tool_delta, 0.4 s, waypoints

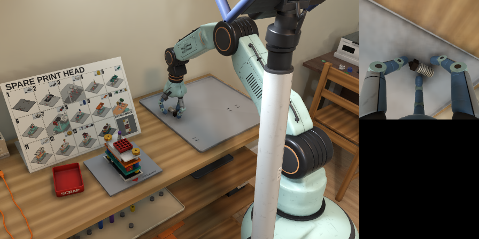R 23 806 1211, 0 100 0, -55 0 83, 54, tips 0 -35 147, 30 18 147, -30 17 147. Base. Camera 826, 3 57 82, 100 -6 0

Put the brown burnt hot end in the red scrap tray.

R500500500500500500493t500500499i495496502m505498502 B500500500
